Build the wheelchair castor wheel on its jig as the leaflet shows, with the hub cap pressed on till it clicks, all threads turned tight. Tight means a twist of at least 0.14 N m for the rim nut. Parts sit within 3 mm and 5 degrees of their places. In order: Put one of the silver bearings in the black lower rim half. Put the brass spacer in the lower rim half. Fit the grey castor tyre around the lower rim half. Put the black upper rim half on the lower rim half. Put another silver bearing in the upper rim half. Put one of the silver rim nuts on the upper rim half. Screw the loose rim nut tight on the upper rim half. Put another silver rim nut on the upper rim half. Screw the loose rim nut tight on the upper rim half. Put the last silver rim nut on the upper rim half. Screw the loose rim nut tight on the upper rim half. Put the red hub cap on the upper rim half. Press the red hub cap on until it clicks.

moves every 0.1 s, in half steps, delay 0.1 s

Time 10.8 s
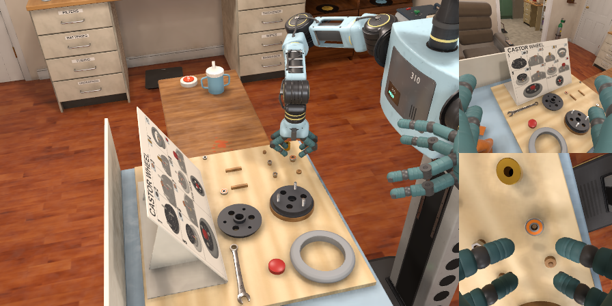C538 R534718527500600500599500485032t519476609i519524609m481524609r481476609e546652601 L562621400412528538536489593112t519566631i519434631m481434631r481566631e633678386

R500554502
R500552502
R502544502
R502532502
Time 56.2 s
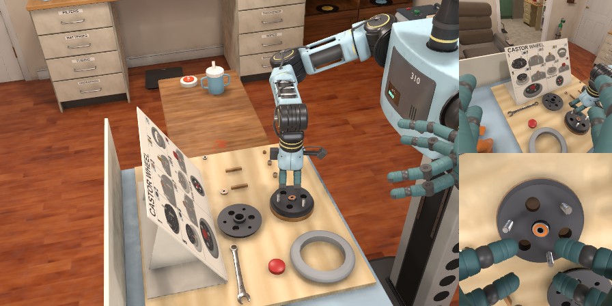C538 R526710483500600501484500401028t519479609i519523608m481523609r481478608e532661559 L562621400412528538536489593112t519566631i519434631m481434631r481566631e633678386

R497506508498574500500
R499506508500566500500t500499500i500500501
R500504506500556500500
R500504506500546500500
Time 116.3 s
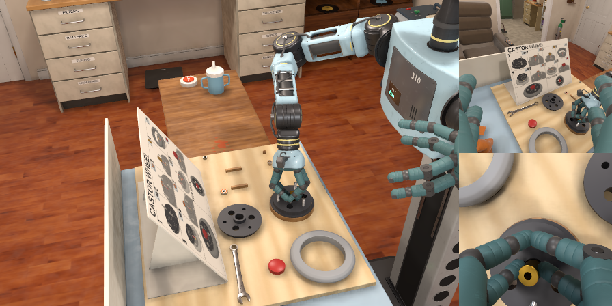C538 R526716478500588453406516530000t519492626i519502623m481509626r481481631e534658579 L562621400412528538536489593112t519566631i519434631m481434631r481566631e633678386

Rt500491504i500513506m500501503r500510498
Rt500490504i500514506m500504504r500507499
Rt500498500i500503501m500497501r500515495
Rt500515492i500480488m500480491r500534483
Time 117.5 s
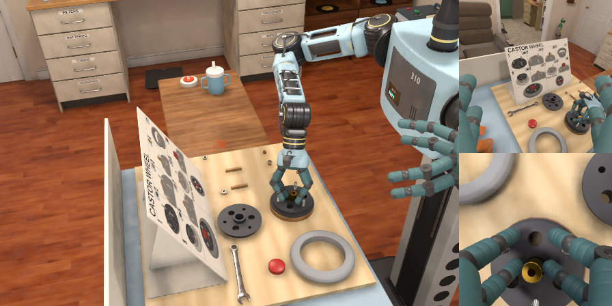C538 R527715478491589455405506530031t519475631i519523630m481517630r481478631e534657579 L562621400412528538536489593112t519566631i519434631m481434631r481566631e633678386

R504482502t500501500m500509502
R504472504502504500500i500499500m500499500r500501500
R508462507504510496500t500501500m500495499
R509464509513528489500t500501500
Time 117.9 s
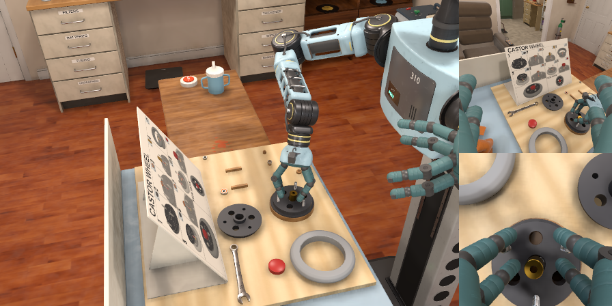C538 R527711478486589456405501532034t519475631i519525631m481528632r481476631e534655578 L562621400412528538536489593112t519566631i519434631m481434631r481566631e633678386

R513476511523548480500
R513486513532566472500t500501500e480488440
R515494515536574470500e481488430
R515494515536574470500e485490433
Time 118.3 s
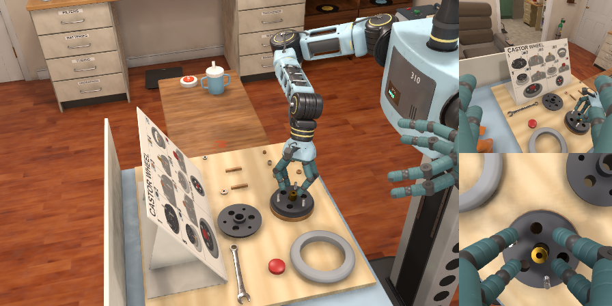C538 R529708480486594469416505553033t519476631i519524631m481524631r481477631e531653573 L562621400412528538536489593112t519566631i519434631m481434631r481566631e633678386

R515496515536570472500
R513496515530560476500
R511498513523546482500
R507498509515528487500
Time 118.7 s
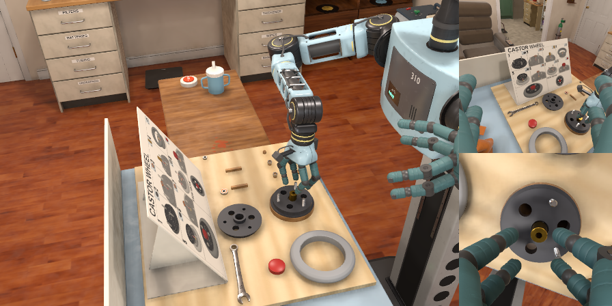C538 R531707482495600493446503584032t519476631i519524631m481524631r481477631e529652563 L562621400412528538536489593112t519566631i519434631m481434631r481566631e633678386

R506498504507514492500
hold
R502500502
hold
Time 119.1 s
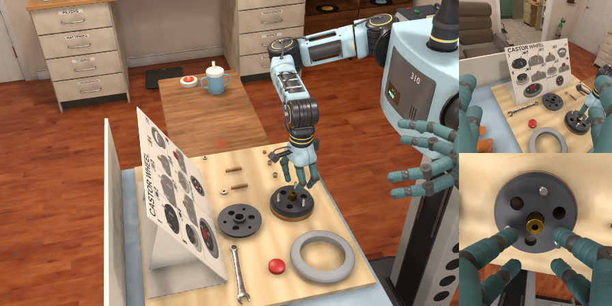C538 R532707483501600500457500590032t519476631i519524631m481524631r481477631e529653560 L562621400412528538536489593112t519566631i519434631m481434631r481566631e633678386

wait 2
R502506502500500502500t500503500i500499501m500497500r500502500
R502510502t500506500i500496501m500494500r500505500
R502512502500500502500t500506500r500505500
R502512502t500506500i500494500m500494500r500505500
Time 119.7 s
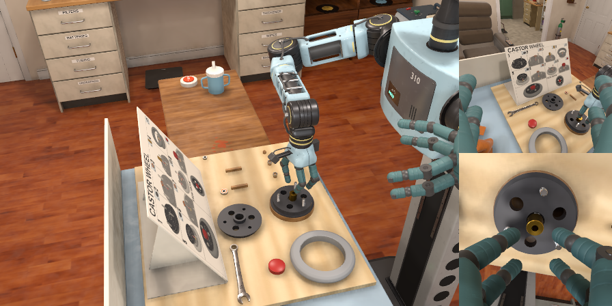C538 R532708483500600500457500590028t519479631i519523631m481522631r481478631e529653560 L562621400412528538536489593112t519566631i519434631m481434631r481566631e633678386

R502510502500500502500t500506500i500494500m500494500r500505500
R502510502t500506500i500494500m500494500r500505500
Rt500506500i500494500m500494500r500505500
R500506502t500506500i500494500m500494500r500505500
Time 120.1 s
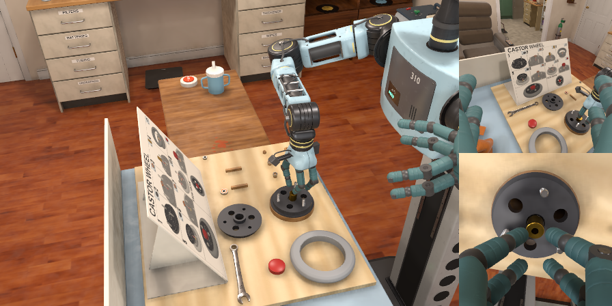C538 R532710483499600500457500590014t519487631i519517631m481515631r481484631e529654560 L562621400412528538536489593112t519566631i519434631m481434631r481566631e633678386

R500504502t500506500i500494500m500494500r500505500
R502504502t500506500i500494500m500494500r500505500
R502504502i500494500m500494500r500505500
R502506502i500494500r500505500
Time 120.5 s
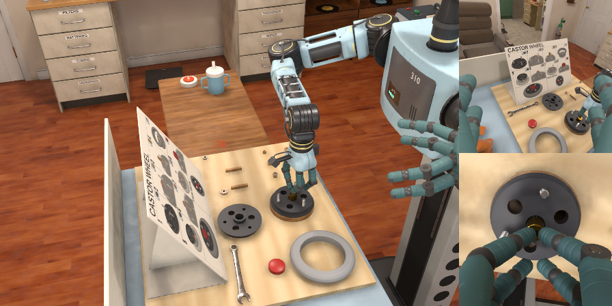C538 R532711483499600500457500590000t519494632i519510632m481508631r481490631e530654560 L562621400412528538536489593112t519566631i519434631m481434631r481566631e633678386

R502508502t500504498i500494497m500494497r500505498
R502510502t500504498i500495497m500495498r500504498
R500512502t500503498
R500514502t500509495i500485493m500486493r500514493
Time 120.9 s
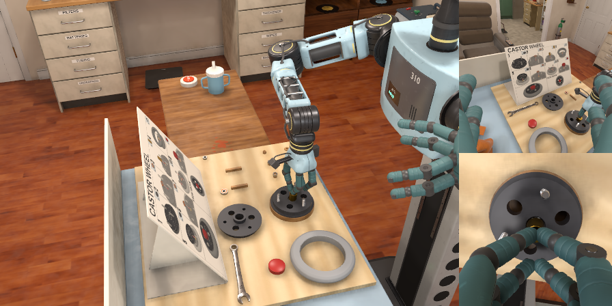C538 R532712483499600500457500590000t519495631i519508631m481505631r481492631e530655560 L562621400412528538536489593112t519566631i519434631m481434631r481566631e633678386

R498518502t500521487i500467479m500469478r500531479
R498520502t500527481i500461470m500462468r500538470
R498522502i500461470m500462468r500538470
R498524502t500527481i500461469m500462467r500538469
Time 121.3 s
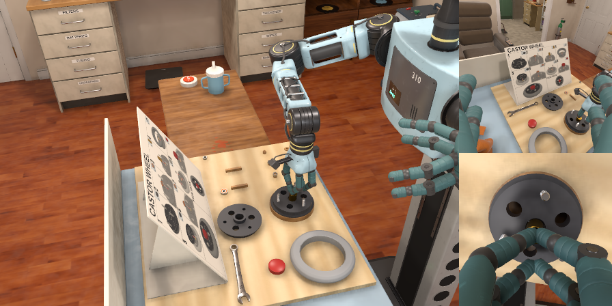C538 R532713483498600500457500590000t519497630i519506630m481504631r481494630e530655560 L562620400412527538536489593112t519566631i519434631m481434631r481566631e633678386

R496524502i500461468m500461466r500538468
R496526502t500528480i500460466m500461464r500539466
Rm500460463r500540465
Rt500529479i500459464m500460462r500540464
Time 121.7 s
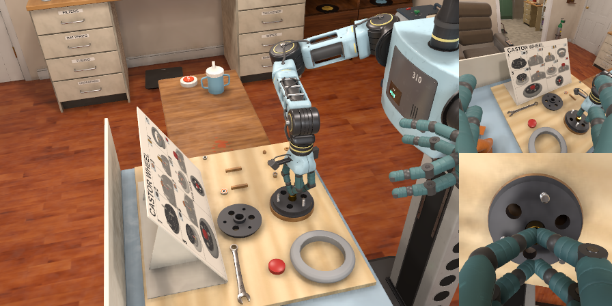C538 R532713483498600499457500590000t519497630i519506630m481503631r481494630e530655559 L563620400412527538536489593112t519566631i519434631m481434631r481566631e633678386

Rt500529478i500458463m500459461r500541463
Rt500530478i500458462m500458460r500541462
Rt500530477i500457461m500458459r500542461
Ri500457460m500458458r500542460
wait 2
R498514502
R498506502
R500496502
R502488504
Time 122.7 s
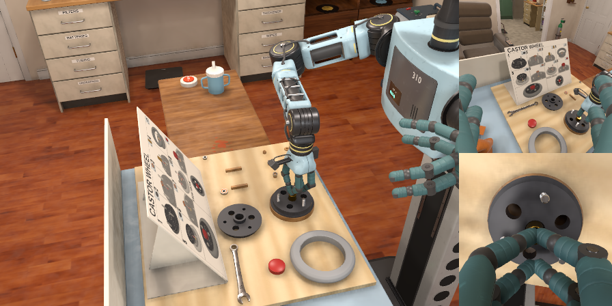C538 R531713483498600500457499590000t519497630i519506630m481503631r481494630e530656559 L562621400412528538536489593112t519566631i519434631m481434631r481566631e633678386

R504472504e496482500
R508460507
R510454505
R510456505
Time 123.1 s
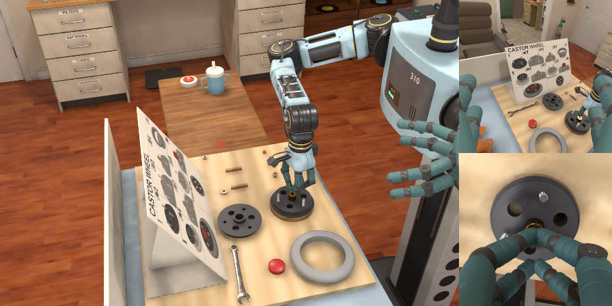C538 R532709483499600500457500590000t519497630i519506630m481503631r481494630e529653560 L562621400412528538536489593112t519566631i519434631m481434631r481566631e633678386

R506470504
hold
R502496502t499528478i500459463m500460461r500540463
Rt499523484i500465472m500466471r500534472
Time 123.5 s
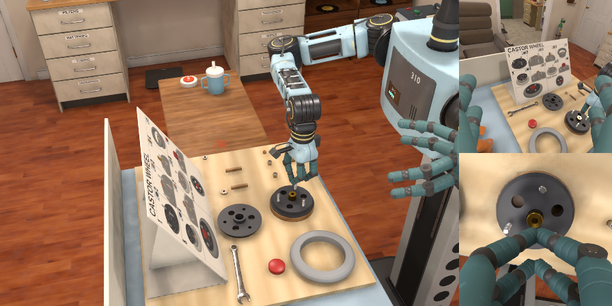C538 R533704484499600500457500590000t519497630i519506630m481503631r481494630e529651560 L562621400412528538536489593112t519566631i519434631m481434631r481566631e633678386

Rt500517488i500472480m500473479r500527480
Rt500511493i500480488m500481487r500518488
R501502490500496500500t500507494i500485490m500485489r500514490
R498506468500490500500t500493499i500502497m500503497r500498497
R496512440500480500500t500476501i500522501m500524501r500478501
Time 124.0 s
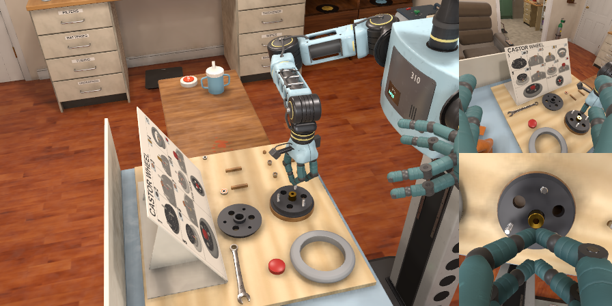C538 R532704482499600500456500590000t519495629i519506629m481504629r481493629e529651559 L562621400412528538536489593112t519566631i519434631m481434631r481566631e633678386

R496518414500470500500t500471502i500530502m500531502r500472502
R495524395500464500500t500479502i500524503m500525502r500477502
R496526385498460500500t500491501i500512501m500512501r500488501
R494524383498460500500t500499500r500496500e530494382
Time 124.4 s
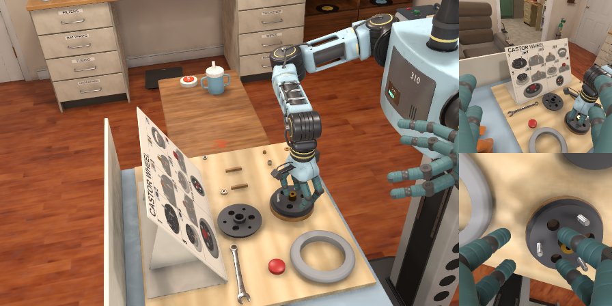C538 R531708465500600501439499579049t519467631i519532631m481532631r481468631e531652541 L562621400412528538536489593112t519566631i519434631m481434631r481566631e633678386

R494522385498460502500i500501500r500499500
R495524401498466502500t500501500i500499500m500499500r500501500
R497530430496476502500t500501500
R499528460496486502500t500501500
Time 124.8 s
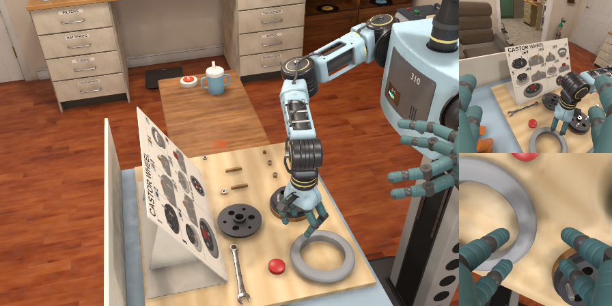C538 R530712448501600502425499566049t519467631i519533631m481533632r481467631e536651526 L562621400412528538536489593112t519566631i519434631m481434631r481566631e633678386

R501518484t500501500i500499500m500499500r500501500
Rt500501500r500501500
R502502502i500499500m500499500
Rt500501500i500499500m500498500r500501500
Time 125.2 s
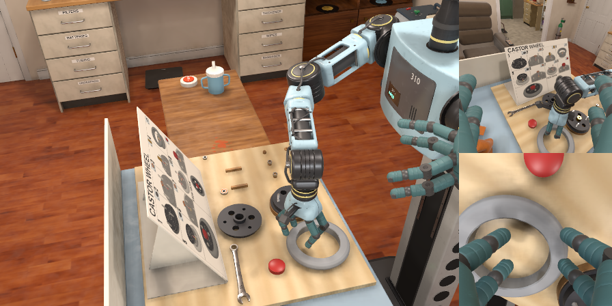C538 R530715445500600500422500563047t519468631i519532631m481532631r481468631e539653520 L562621400412528538536489593112t519566631i519434631m481434631r481566631e633678386

Rt500501500r500501500
R500498502i500499500
R498486506500494500500r500501500
R495476514500486500500
R488478527500470500500
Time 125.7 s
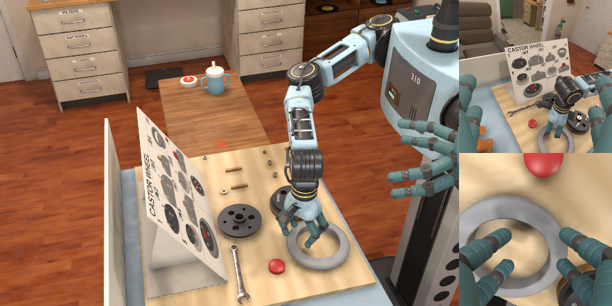C538 R529715445500600500422500562046t519469631i519531631m481531632r481469631e539653521 L562621400412528538536489593112t519566631i519434631m481434631r481566631e633678386

R481492537500458500500
R482510533500462500500
R488520523500474500500
R495518512
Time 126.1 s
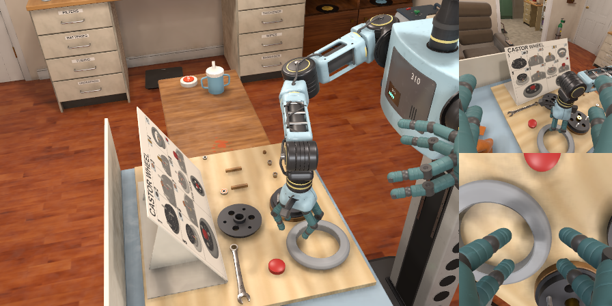C538 R527713449500600500411500545046t519469631i519531631m481531632r481469631e536652525 L562621400412528538536489592112t519566631i519434631m481434631r481566631e633678386

hold
hold
R502500504
hold
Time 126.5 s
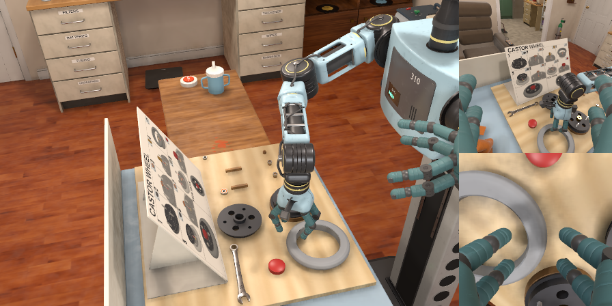C538 R526715451500600500409500541046t519469631i519531631m481531632r481469631e536653526 L562621400412528538536489593112t519566631i519434631m481434631r481566631e633678386

hold
R502516502
R502532502
R504544504
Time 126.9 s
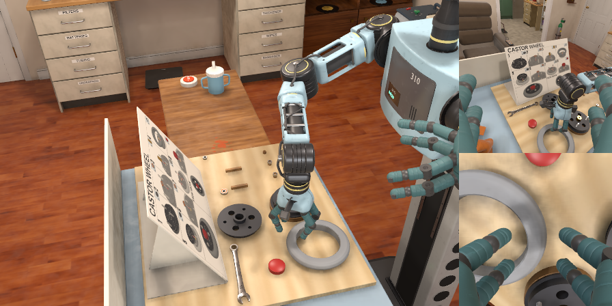C538 R526716451500600500409500541046t519469631i519531631m481531632r481469631e536653526 L562621400412528538536489593112t519566631i519434631m481434631r481566631e633678386

R502542504
R502528504
R502514502
hold
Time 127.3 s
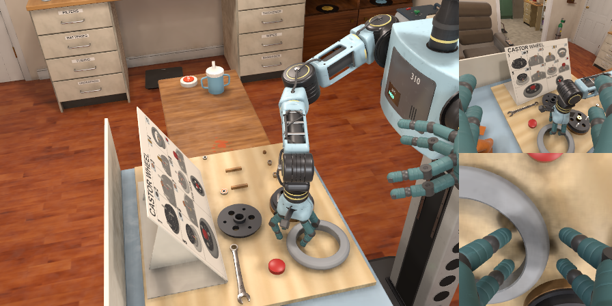C538 R526723451500600500409500541046t519469631i519531631m481531632r481469631e537657526 L562621400412528538536489593112t519566631i519434631m481434631r481566631e633678386

hold
hold
Rt500505500i500495500m500494500r500505500
hold
Rt500505500i500495500m500494500r500505500
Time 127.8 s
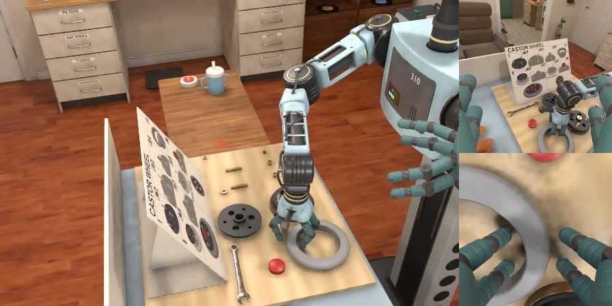C538 R526724451500600500409500541043t519470631i519530631m481529632r481470631e537657526 L562621400412528538536489593112t519566631i519434631m481434631r481566631e633678386

Rt500505500i500494500m500494500r500505500
Rt500505500i500494500m500494500r500505500
Rt500505500i500494500m500494500r500505500
Rt500505500i500494500m500494500r500505500
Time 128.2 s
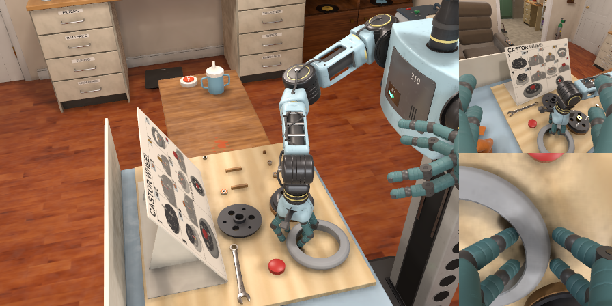C538 R526724451500600500409500541030t519477631i519523631m481522632r481476631e537657526 L562621400412528538536489593112t519566631i519434631m481434631r481566631e633678386

Rt500505500i500494500m500497500r500505500
Rt500501500i500497500m500499499r500505500
Rt500507497i500488496m500487495r500511496
Rt500521491i500469484m500467483r500530485
Rt500531482i500455467m500454467r500543469
R502494502t500533480i500453463m500452462r500546465
